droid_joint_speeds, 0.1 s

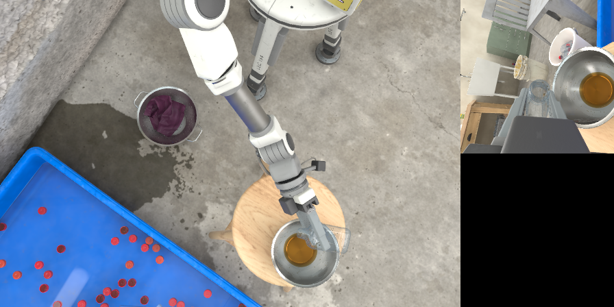R joints 9 78 45 99 -43 -29 48, 556 397 552, 44 82 -36, 5 -43 -90, 31. Torso joints 11. Camera 612 201 1438, -12 -9 -99, -57 82 -1

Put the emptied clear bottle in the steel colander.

[-0.22, -0.70, -0.74, 0.78, 1.06, -0.62, -0.87, 0.68, 0.000]
